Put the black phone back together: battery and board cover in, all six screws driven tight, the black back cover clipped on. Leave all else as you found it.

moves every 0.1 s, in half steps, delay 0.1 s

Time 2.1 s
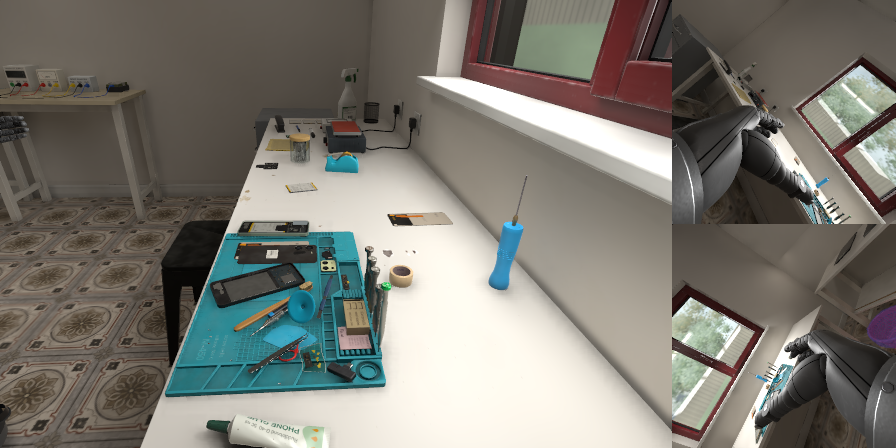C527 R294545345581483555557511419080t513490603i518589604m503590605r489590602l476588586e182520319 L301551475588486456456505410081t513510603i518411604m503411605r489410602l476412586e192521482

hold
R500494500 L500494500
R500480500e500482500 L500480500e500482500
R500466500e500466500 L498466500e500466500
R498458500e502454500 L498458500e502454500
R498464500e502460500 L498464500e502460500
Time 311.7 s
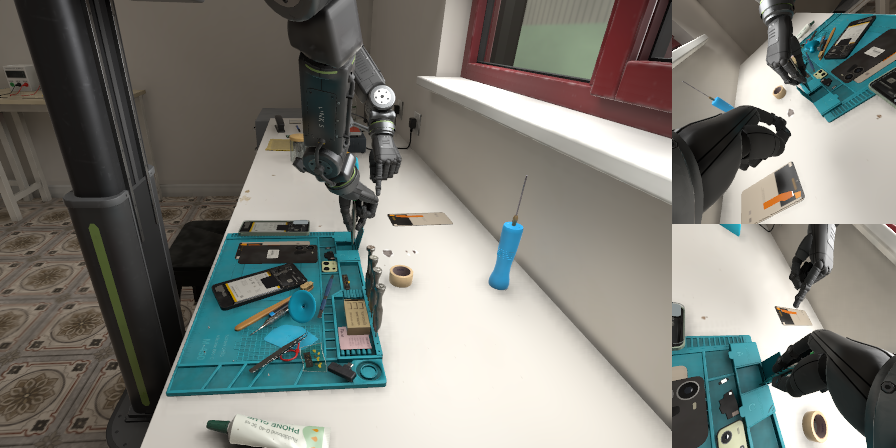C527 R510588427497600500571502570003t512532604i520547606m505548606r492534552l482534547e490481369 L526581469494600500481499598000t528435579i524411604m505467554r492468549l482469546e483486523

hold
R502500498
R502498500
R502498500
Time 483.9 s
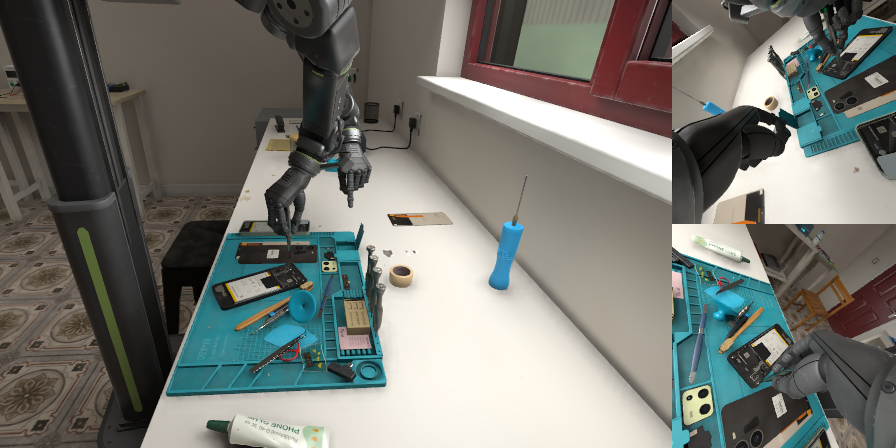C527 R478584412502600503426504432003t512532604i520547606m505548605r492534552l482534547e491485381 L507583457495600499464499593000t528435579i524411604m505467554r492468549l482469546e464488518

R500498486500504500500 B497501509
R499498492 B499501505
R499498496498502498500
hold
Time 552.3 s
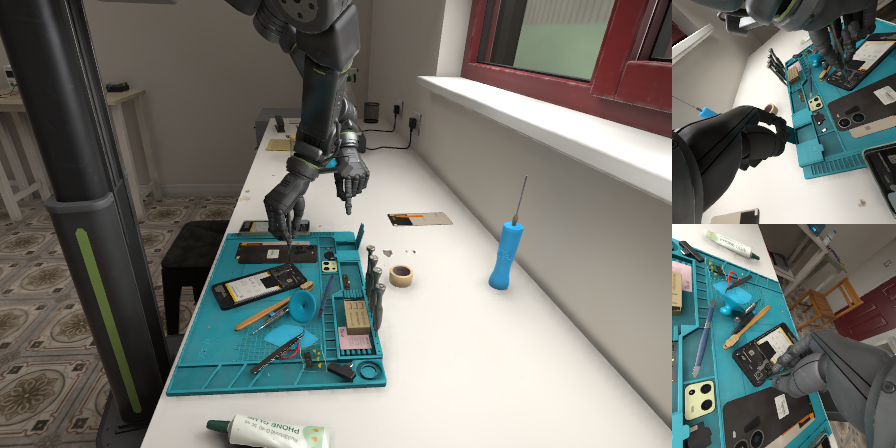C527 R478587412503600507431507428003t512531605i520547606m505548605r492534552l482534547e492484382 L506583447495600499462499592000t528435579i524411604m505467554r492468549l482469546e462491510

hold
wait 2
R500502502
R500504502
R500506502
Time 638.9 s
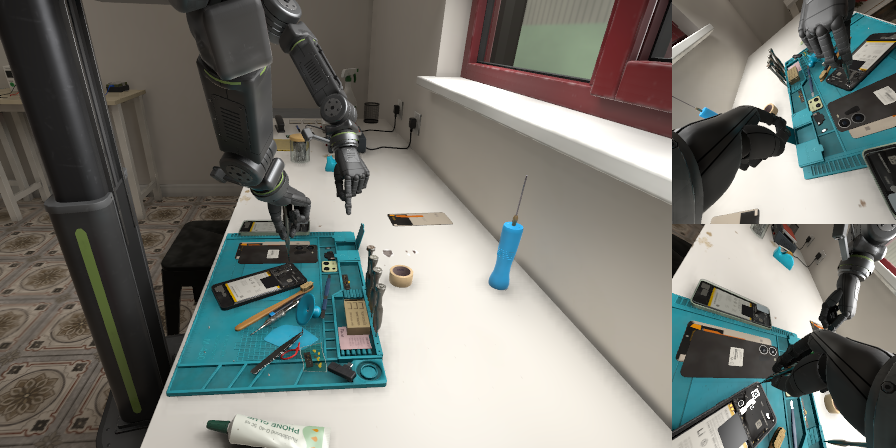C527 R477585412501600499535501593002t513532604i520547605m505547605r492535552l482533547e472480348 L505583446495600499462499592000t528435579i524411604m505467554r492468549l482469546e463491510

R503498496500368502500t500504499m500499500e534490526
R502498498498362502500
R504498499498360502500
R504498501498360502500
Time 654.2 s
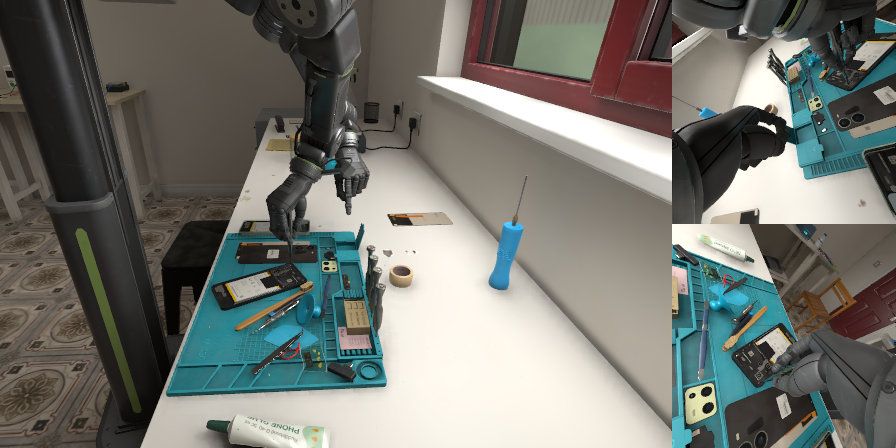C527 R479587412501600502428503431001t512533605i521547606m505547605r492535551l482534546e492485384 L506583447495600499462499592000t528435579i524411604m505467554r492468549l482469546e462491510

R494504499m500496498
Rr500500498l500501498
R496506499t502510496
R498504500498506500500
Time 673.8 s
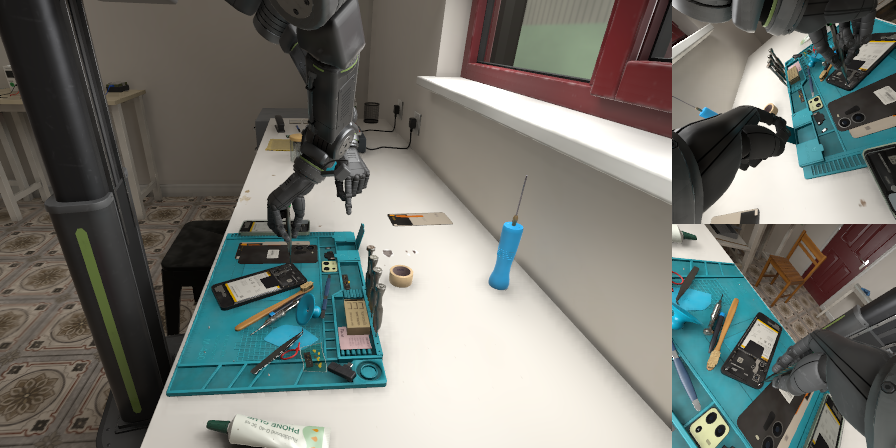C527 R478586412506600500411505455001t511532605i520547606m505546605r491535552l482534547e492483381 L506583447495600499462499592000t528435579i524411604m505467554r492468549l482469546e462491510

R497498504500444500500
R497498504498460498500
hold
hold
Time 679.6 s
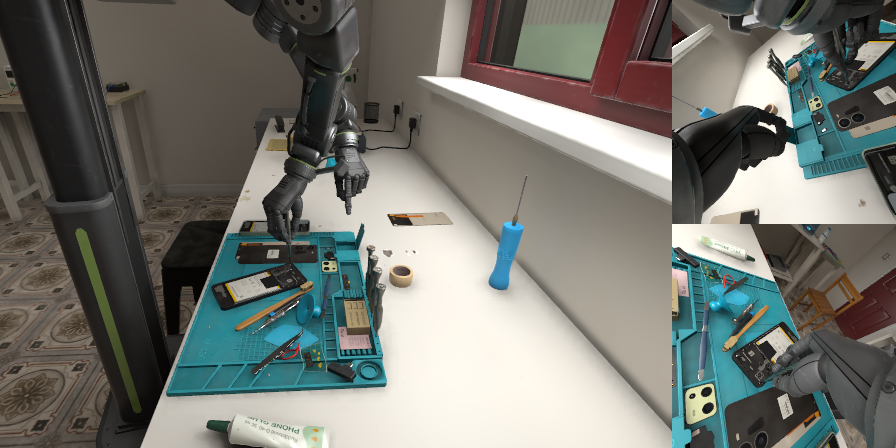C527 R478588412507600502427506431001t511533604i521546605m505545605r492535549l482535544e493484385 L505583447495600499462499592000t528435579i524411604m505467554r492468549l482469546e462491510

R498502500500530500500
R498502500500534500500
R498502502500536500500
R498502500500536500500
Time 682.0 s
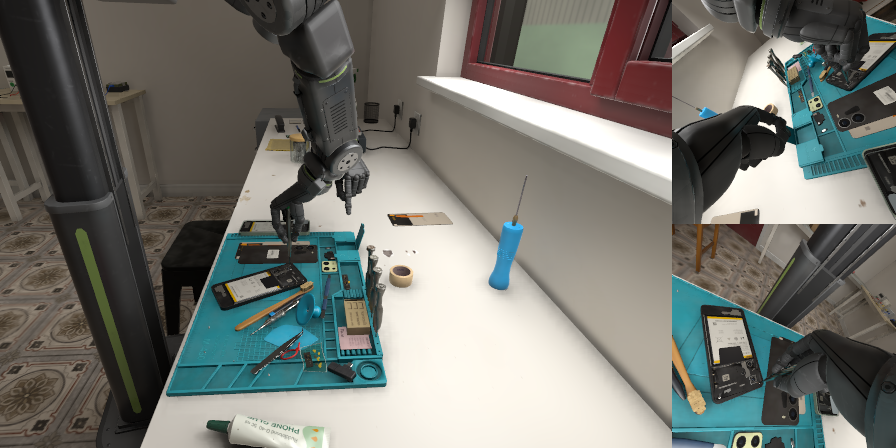C527 R478588412504600495408506538000t510533604i520545605m505546605r492535549l482535544e484484365 L505583447495600499462499592000t528435579i524411604m505467554r492468549l482469546e462491510

R498502500500538500500
R498502500500536500500
R498502502500536500500
R498500502498536500500
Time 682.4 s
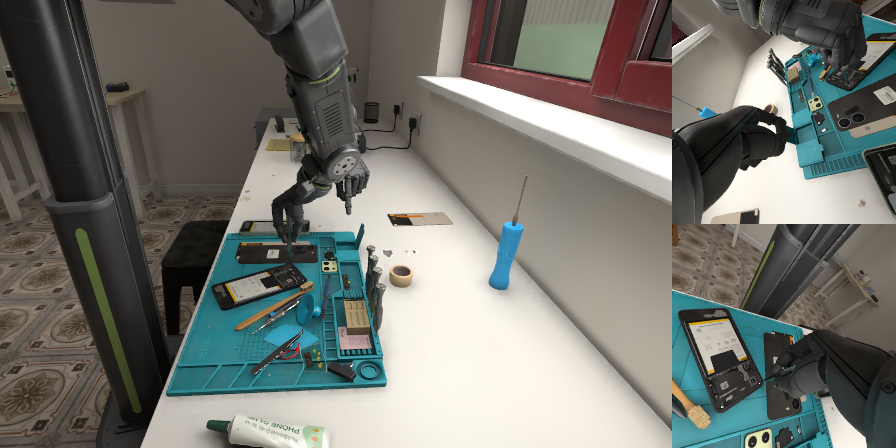C527 R479588412503600494417506556000t510533604i520545605m505546605r492535549l482535544e482484362 L505583447495600499462499592000t528435579i524411604m505467554r492468549l482469546e462491510

R498500500498536500500
R496502499500536500500
R496502499500536500500
R496502499500536500500
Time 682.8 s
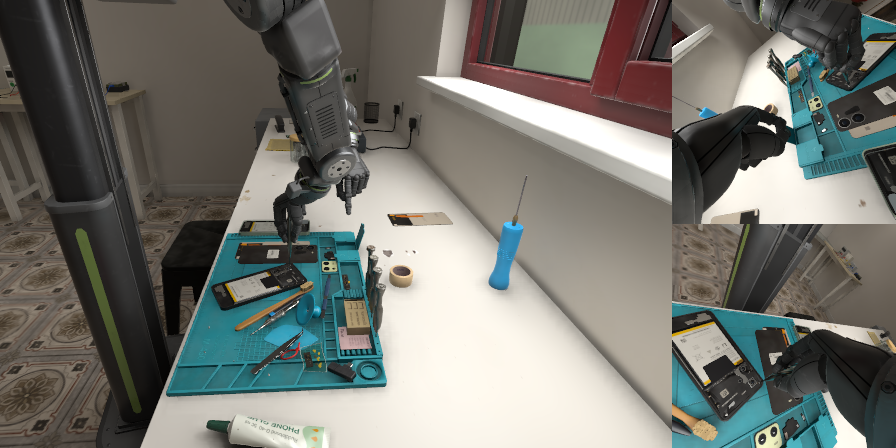C527 R479588412502600493430506571000t510533604i520545605m505546605r492535549l482535544e480484359 L506583447495600499462499592000t528435579i524411604m505467554r492468549l482469546e462491510

R498500500500536500500
R498500500500538500500
R496502499500536500500
R496502501500532500500
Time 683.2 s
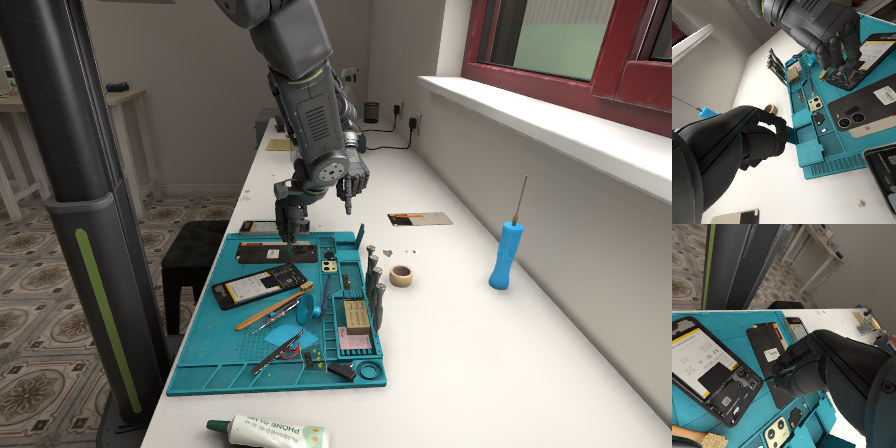C527 R479588412500600493445506583000t510533604i520545605m505546605r492535549l482535544e478483356 L506583447495600499462499592000t528435579i524411604m505467554r492468549l482469546e462491510

R496500499500528500500
hold
hold
hold
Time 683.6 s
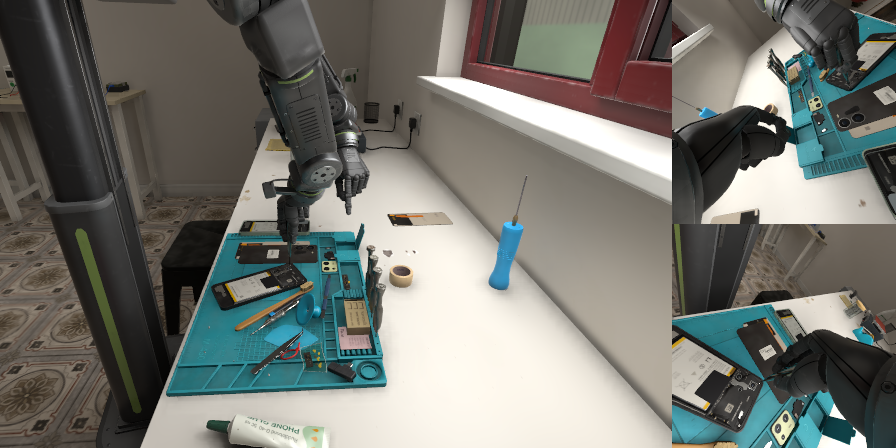C527 R479588412499600493458506590000t510533604i520545605m505546605r492535549l482535544e477483354 L505583447495600499462499592000t528435579i524411604m505467554r492468549l482469546e462491510

hold
hold
hold
Rt503507498i499497499
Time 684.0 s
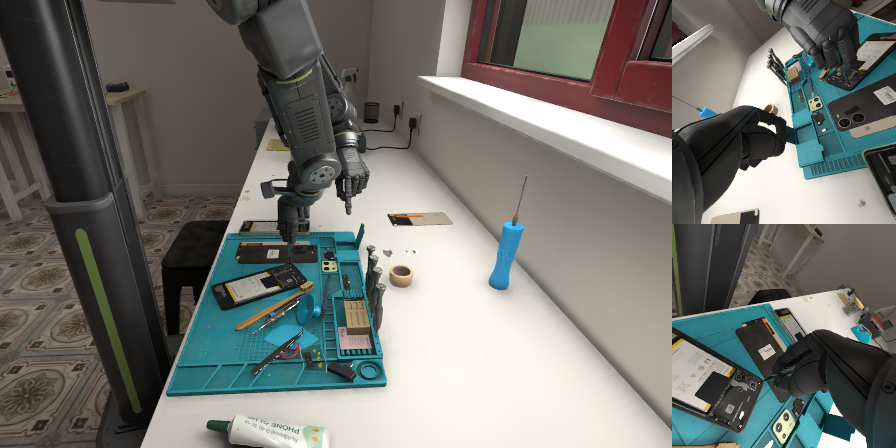C527 R479588412499600493458506591000t510533604i520545605m505546605r492535549l482535544e477483354 L505583447495600499462499592000t528435579i524411604m505467554r492468549l482469546e462491510

Rt503506499m500498499
Rt503505499i499498499r500500501l501499501
hold
Rr500500502
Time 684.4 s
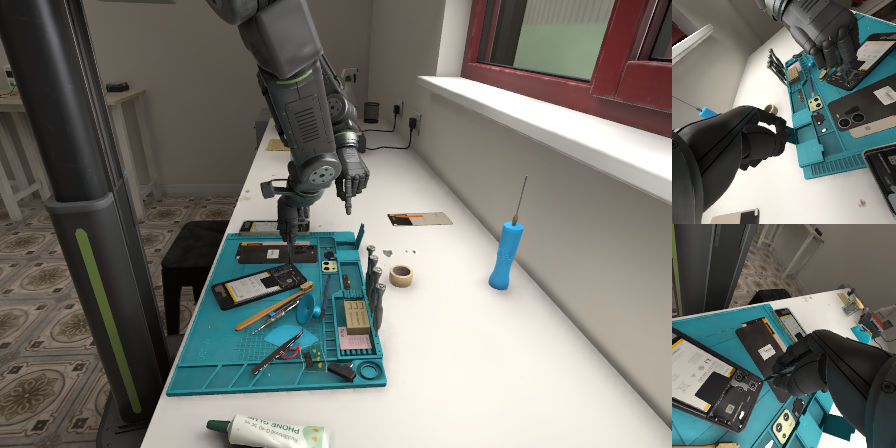C527 R479588412499600493458506591001t511532604i521546605m505546605r492535549l482534545e477483354 L506583447495600499462499592000t528435579i524411604m505467554r492468549l482469546e462491510

Rl500500501
Rt502505499r500499501
Rl500500501
R496496501
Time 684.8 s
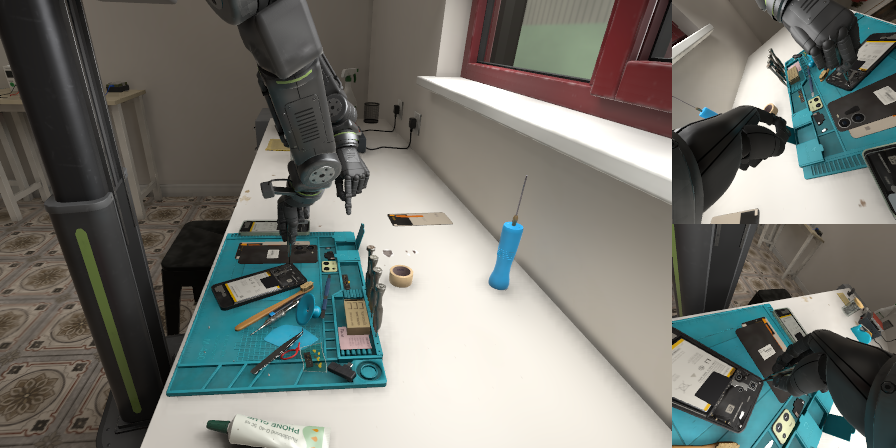C527 R479588412499600493458506591001t511532605i520546605m505546605r492535551l482534546e477483354 L505583447495600499462499592000t528435579i524411604m505467554r492468549l482469546e462491510

R496492501r500500501
R498488502
R498488502500490500500
R496490499500474500500
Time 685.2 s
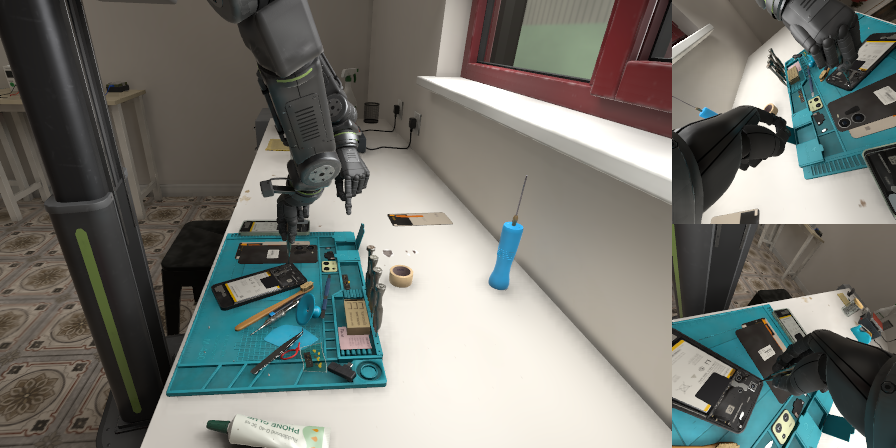C527 R479587412499600493458506591001t511533605i521547605m505546605r492535551l482534546e477482354 L506583446495600499462499592000t528435579i524411604m505467554r492468549l482469546e462491510

R496496501500452500500
R496498501500432500500
R498500502500414500500
R498498502500398500500
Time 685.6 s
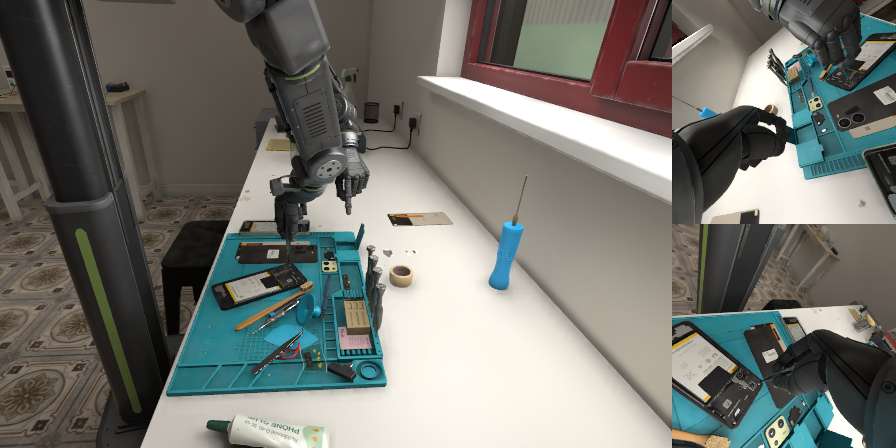C527 R478586412501600493436506576001t511533605i521547605m505546605r492535551l482534546e480483358 L505583446495600499462499592000t528435579i524411604m505467554r492468549l482469546e462491510

R498498502502382500500
R498498502502370500500e548506582
R497498504500366500500
R500500502500368500500
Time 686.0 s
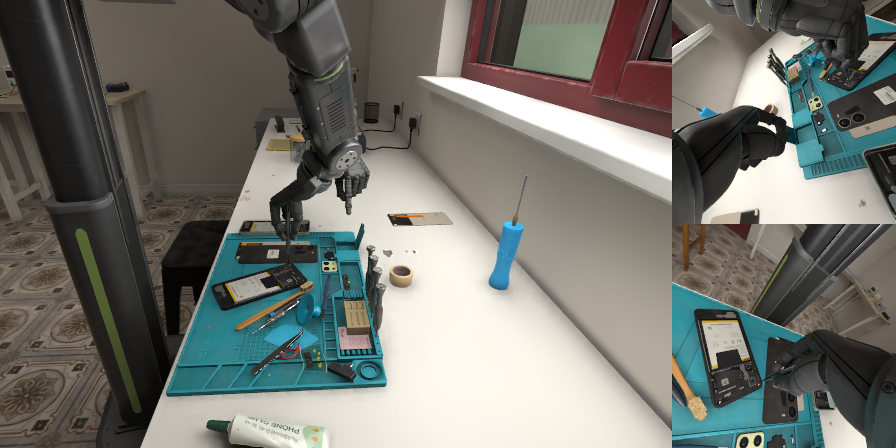C527 R478586412505600497403505522001t511533605i521547605m505546605r492535551l482534546e487484369 L506583446495600499462499592000t528435579i524411604m505467554r492468549l482469546e462491510

R500500502498376500500
R500498502498390502500
R498498502498406500500
R498498502500420500500
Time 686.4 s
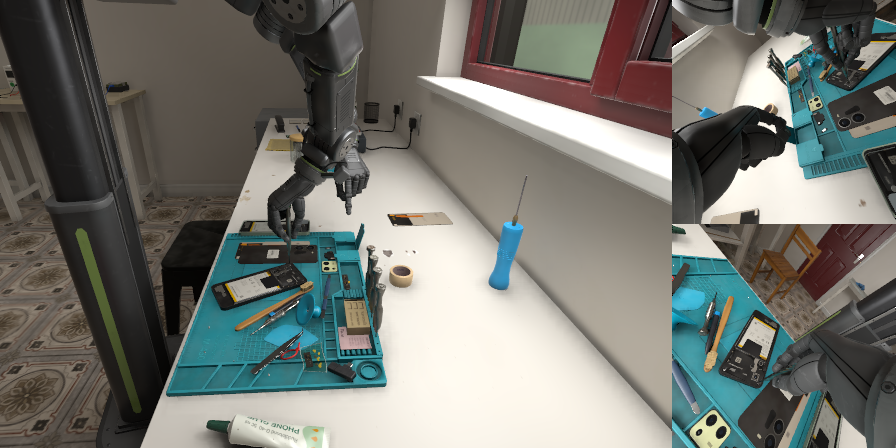C527 R478586412505600501410505457001t511533605i521547605m505546605r492535551l482534546e492484380 L506583447495600499462499592000t528435579i524411604m505467554r492468549l482469546e462491510

R498500502500442500500
R498498502500464500500
R498498502
hold
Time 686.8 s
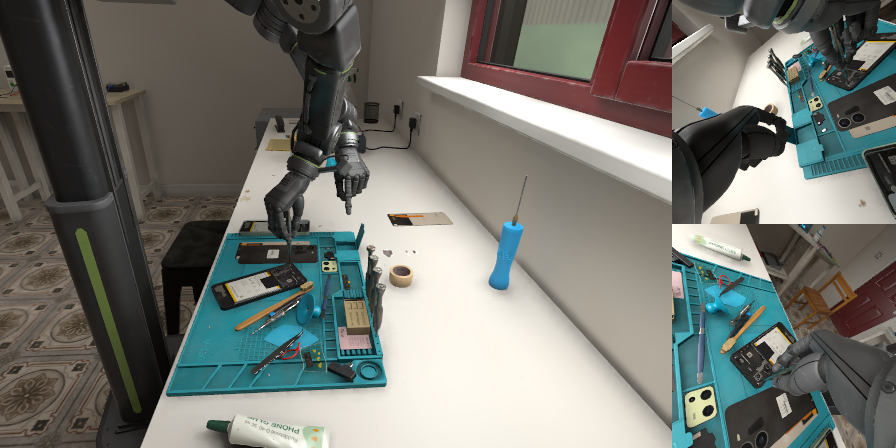C527 R478586412505600502428505431001t511533605i521547605m505546605r492535551l482534546e493484384 L506583447495600499462499592000t528435579i524411604m505467554r492468549l482469546e462491510

R498500502498500500500
hold
hold
R498498502
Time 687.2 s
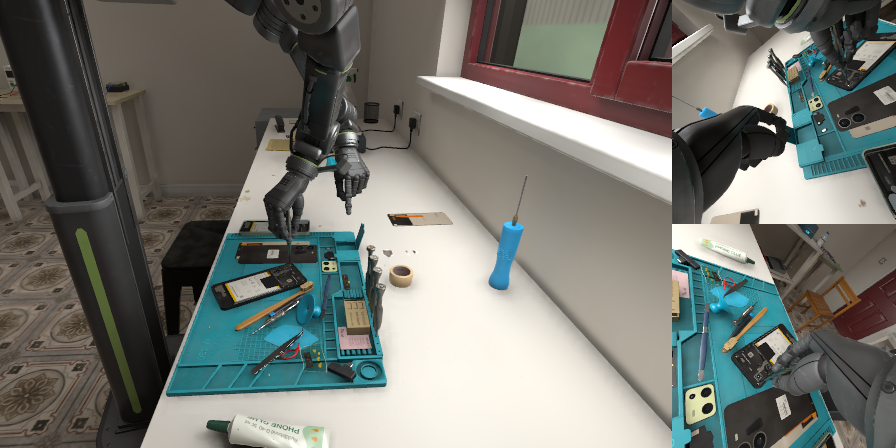C527 R478586412505600502429505430001t511533605i521547605m505546605r492535551l482534546e493484385 L506583447495600499462499592000t528435579i524411604m505467554r492468549l482469546e462491510

hold
hold
R499490496502510500500
R501480492502522498500
R504464486502540498500
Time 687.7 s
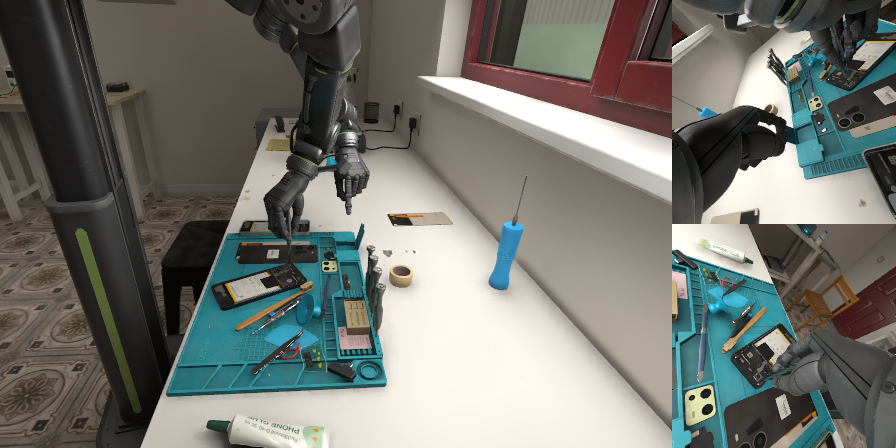C527 R478585412505600502426505433001t511533605i521547605m505546605r492535551l482534546e493483383 L506583447495600499462499592000t528435579i524411604m505467554r492468549l482469546e462491510

R505452479504556499500
R507446469504570499500e489454415
R510446459504582499500
R516456448502590498500
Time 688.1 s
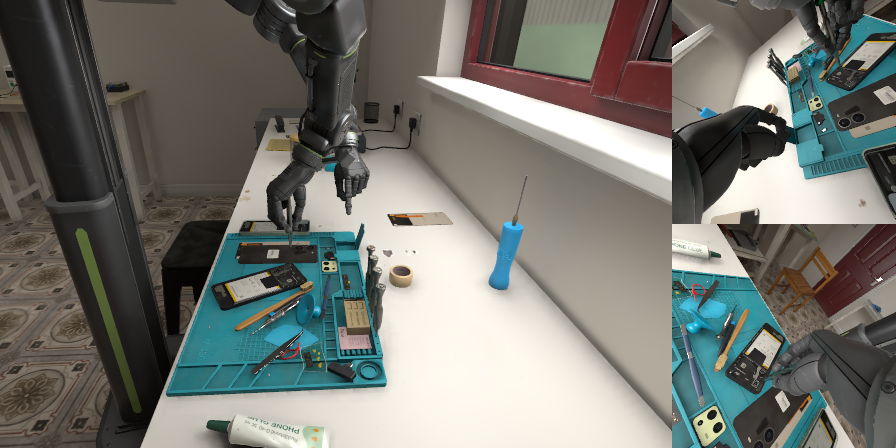C527 R480577407507600502407507463001t511533605i521547605m505546605r492535552l482534546e491477370 L506583447495600499462499592000t528435579i524411604m505467554r492468549l482469546e462491510

R520470438502592500500
R525484429502594500500
R526492423500594500500
R529498420500594500500
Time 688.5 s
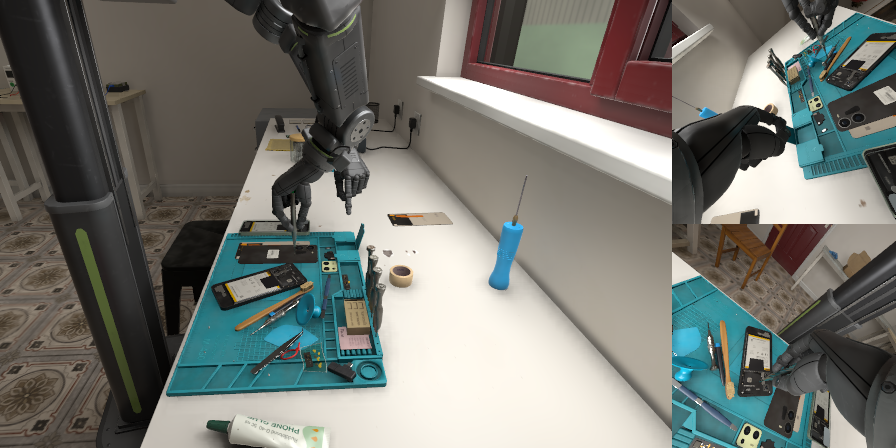C527 R484574396507600499401507514001t511533605i521547605m505546605r492535552l482534546e483472355 L506583446495600499462499592000t528435579i524411604m505467554r492468549l482469546e462491510

R527498419500594500500
R527498419500594500500
R527498419500592498500
R529498420498592498500
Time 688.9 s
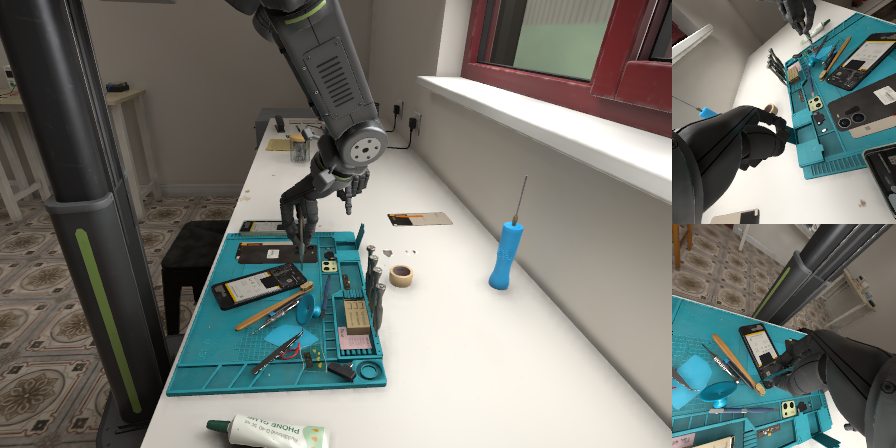C527 R488574383505600496422507562001t511533605i521547605m505546605r492535552l482534546e474469344 L506583446495600499462499592000t528435579i524411604m505467554r492468549l482469546e462491510

R527500419498592498500
R527498419500594500500
R527498419500594500500
R527498419500594500500
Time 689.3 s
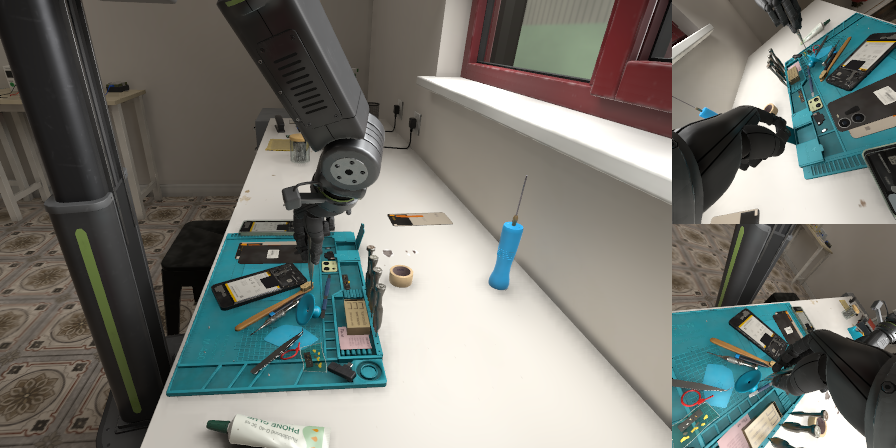C527 R493574370502600494463507593001t511533605i521547605m505546605r492535552l482534546e466467337 L506583446495600499462499592000t528435579i524411604m505467554r492468549l482469546e462491510

R527498421498592498500
R527498421498592498500
R526498423498594498500
R534498437500594500500
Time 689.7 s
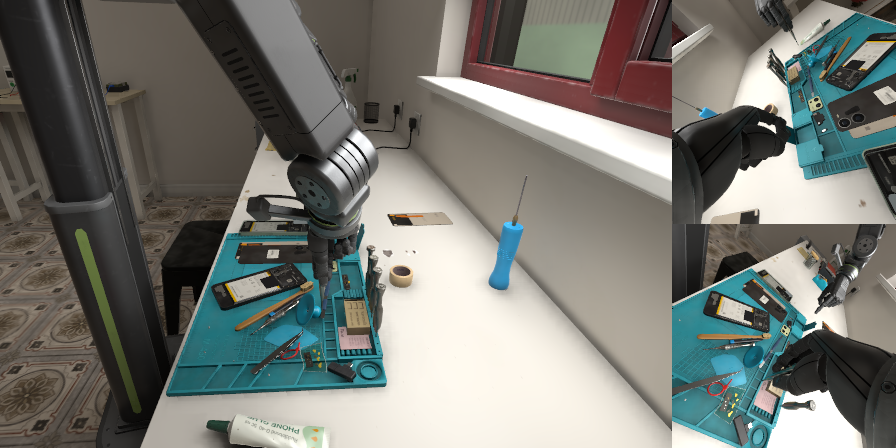C527 R497574357499600493514507599001t511533605i521547605m505546605r492535552l482534546e460465334 L505583446495600499462499592000t528435579i524411604m505467554r492468549l482469546e462491510

R542498452500594500500
R554500476500594500500
R563506496500594498500
R565516510498592498500
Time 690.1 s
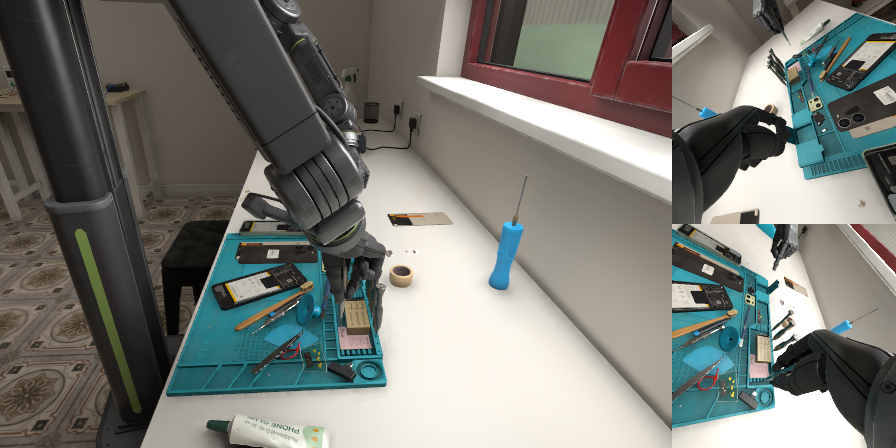C527 R505574351495600494562508578001t511533605i521547605m505546605r492535552l482534546e458465333 L505583446495600499462499592000t528435579i524411604m505467554r492468549l482469546e462491510

R560530518498590498500
R546540517500582500500
R534546514500574500500
R523540510500556500500
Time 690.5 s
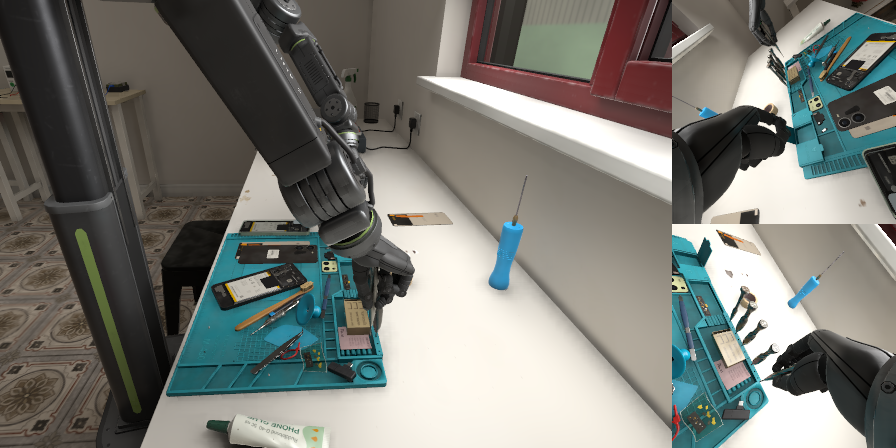C527 R514580353493600497591508541001t511533605i521547605m505546605r492535552l482534546e458472335 L506583447495600499462499592000t528435579i524411604m505467554r492468549l482469546e462491510

R513530508500542500500
hold
R501506504
R499500504498504498500
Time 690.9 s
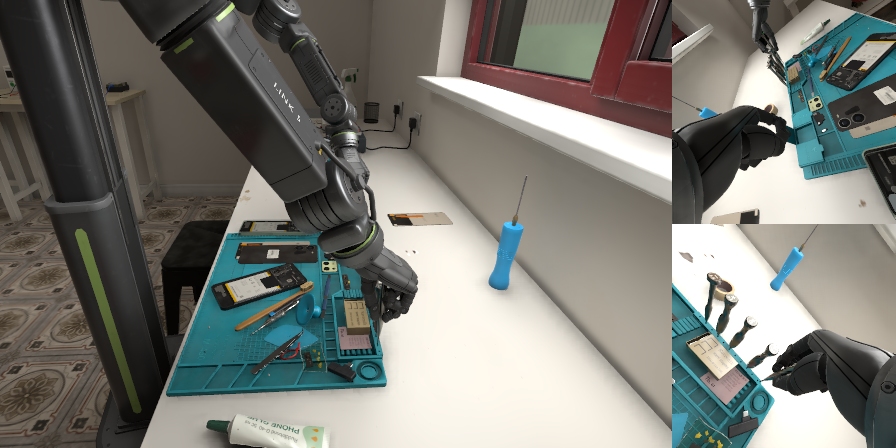C527 R516584353492600498597508524001t511533605i521547605m505546605r492535552l482534546e456477336 L505583446495600499462499592000t528435579i524411604m505467554r492468549l482469546e462491510

hold
hold
hold
hold
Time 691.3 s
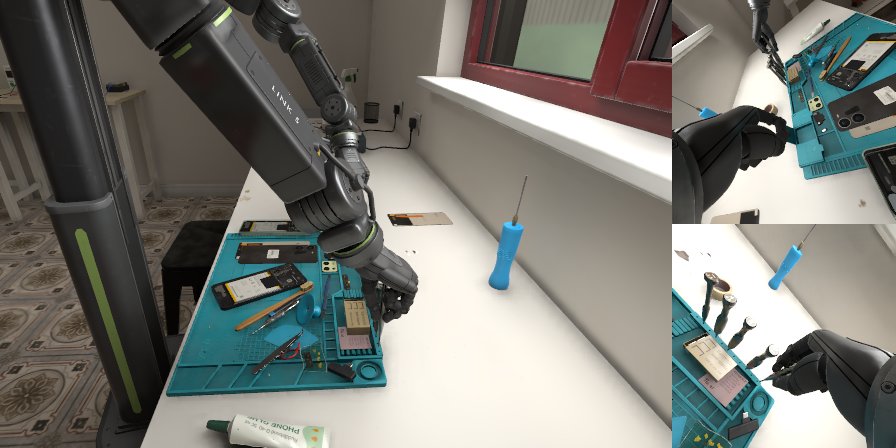C527 R517584353493600498597507523001t511533605i521547605m505546605r492535552l482534546e456478336 L506583446495600499462499592000t528435579i524411604m505467554r492468549l482469546e462491510

hold
R498498502
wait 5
R495498503
hold
hold
hold
R499504504
R503510505500500502500
R503510505
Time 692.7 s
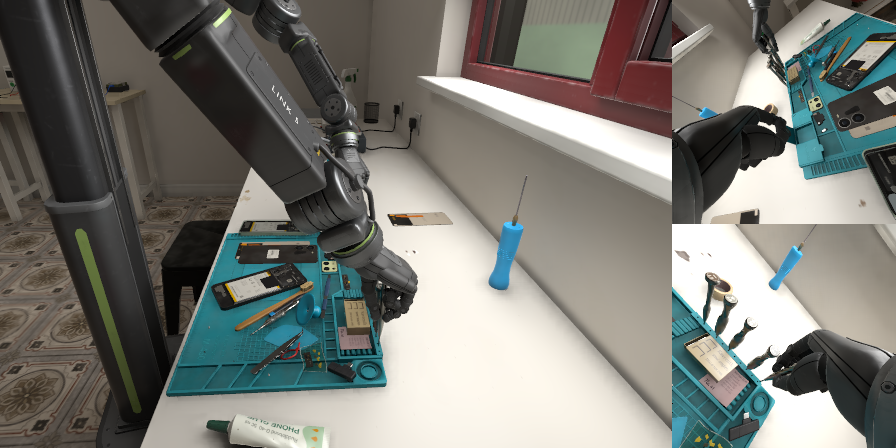C527 R517584354493600498597507523001t511533605i521547605m505546605r492535552l482534546e456479337 L505583446495600499462499592000t528435579i524411604m505467554r492468549l482469546e462491510

hold
hold
hold
hold
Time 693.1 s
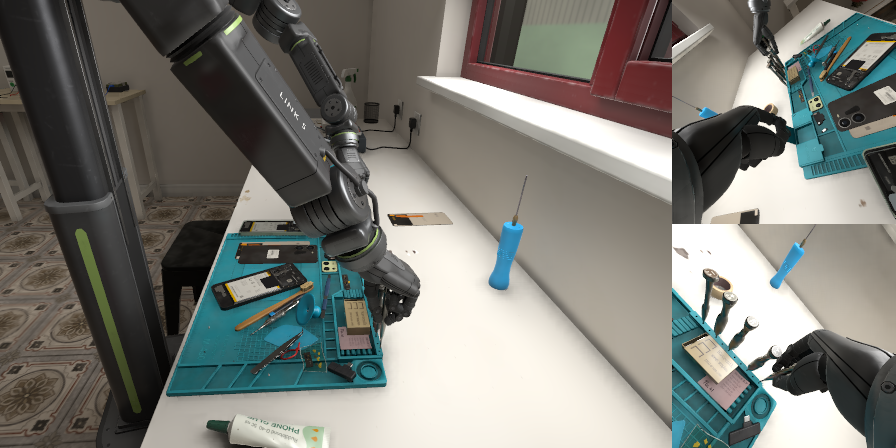C527 R517586354492600498597508523001t511533605i521547605m505546605r492535552l482534546e457479338 L505583446495600499462499592000t528435579i524411604m505467554r492468549l482469546e462491510

hold
hold
R494498501
R494498499500500498500
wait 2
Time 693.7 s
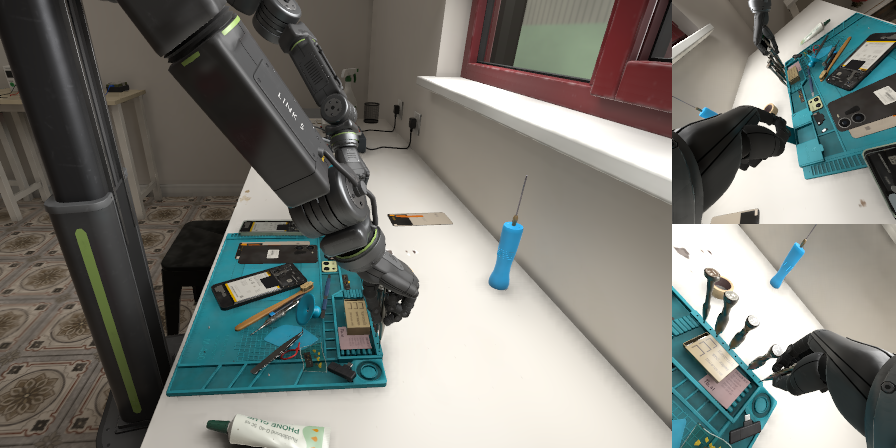C527 R517586354492600498597508523001t511533605i521547605m505546605r492535552l482534546e457479338 L506583447495600499462499592000t528435579i524411604m505467554r492468549l482469546e462491510

hold
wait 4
R496498501500500498500
hold
hold
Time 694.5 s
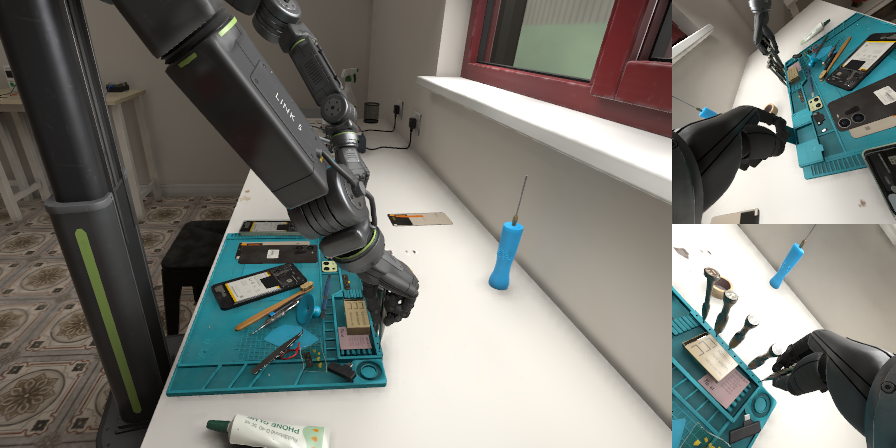C527 R517586354493600498597507524001t511533605i521547605m505546605r492535552l482534546e456480337 L506583447495600499462499592000t528435579i524411604m505467554r492468549l482469546e462491510

hold
hold
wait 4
R496502501
R496506501
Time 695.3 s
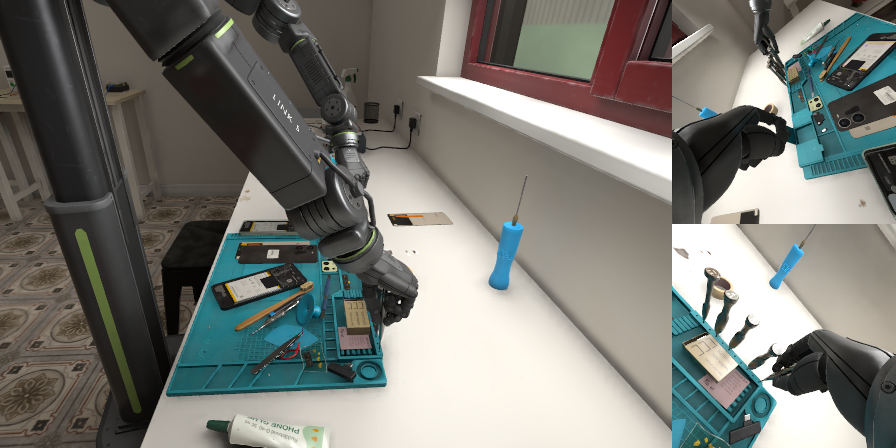C527 R517586354493600498597507523001t511533605i521547605m505546605r492535552l482534546e456480337 L505583446495600499462499592000t528435579i524411604m505467554r492468549l482469546e462491510

R496508501
hold
hold
hold
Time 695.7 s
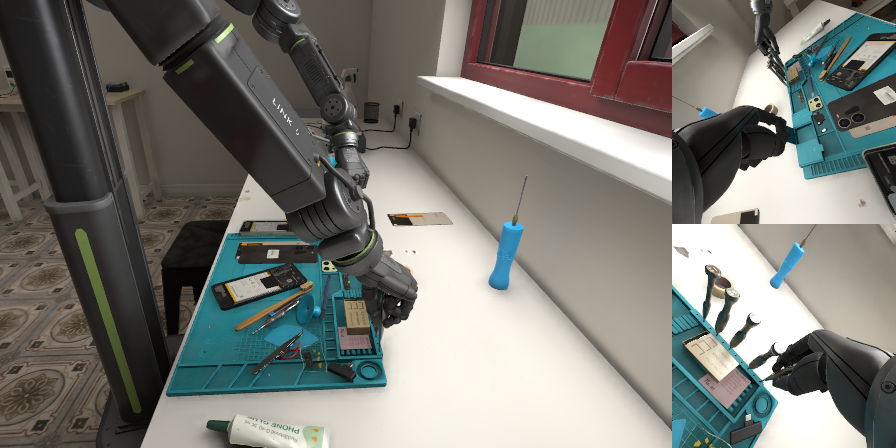C527 R517587354493600498597507524001t511533605i521547605m505546605r492535552l482534546e456481338 L505583447495600499462499592000t528435579i524411604m505467554r492468549l482469546e462491510

hold
hold
hold
hold
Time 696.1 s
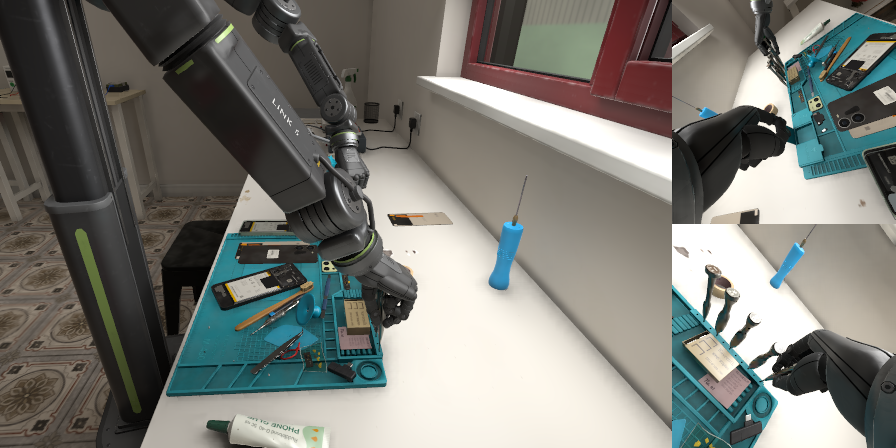C527 R517587354493600498597507524001t511533605i521547605m505545605r492535552l482534546e456481338 L505583447495600499462499592000t528435579i524411604m505467554r492468549l482469546e462491510

R496500501500500498500
hold
R496498501
hold
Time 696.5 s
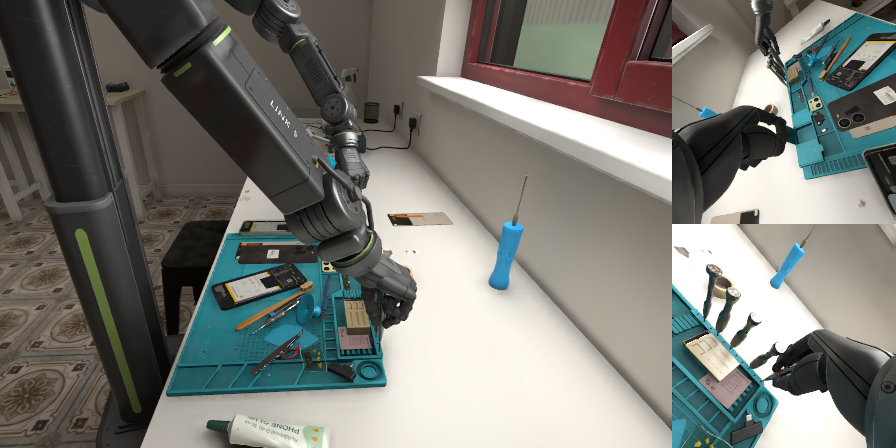C527 R517587354494600499597506524001t511533605i521547605m505546605r492535552l482534546e455481338 L506583446495600499462499592000t528435579i524411604m505467554r492468549l482469546e462491510

hold
hold
hold
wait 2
R498508502
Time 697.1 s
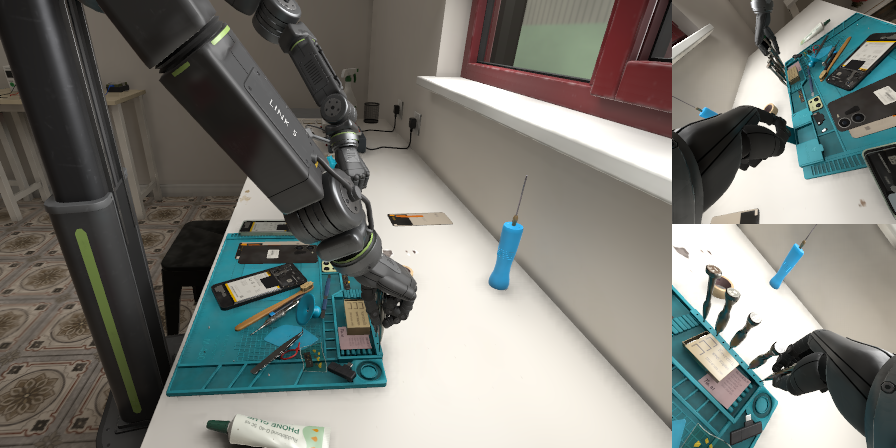C527 R517587354494600498597506524001t511533605i521547605m505546605r492535552l482534546e455481338 L506583447495600499462499592000t528435579i524411604m505467554r492468549l482469546e462491510

R498514502
R498514502
hold
hold
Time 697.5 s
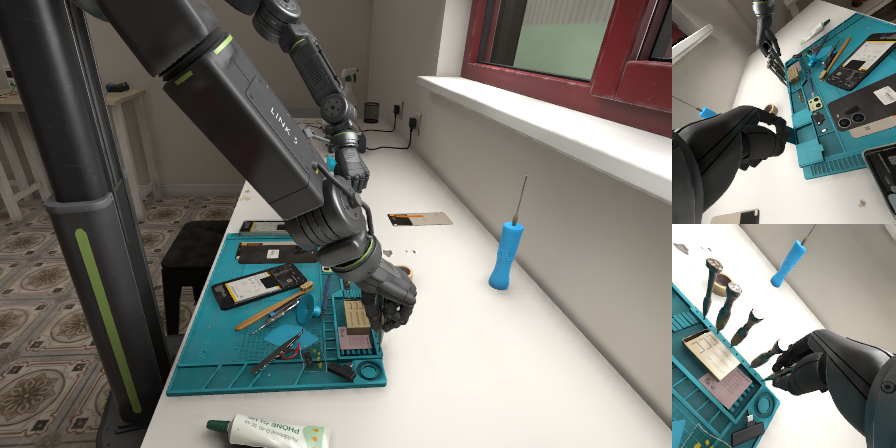C527 R517589354494600498597506523001t511533605i521547605m505546605r492535552l482534546e455483339 L506583446495600499462499592000t528435579i524411604m505467554r492468549l482469546e462491510

hold
R495498503
hold
hold
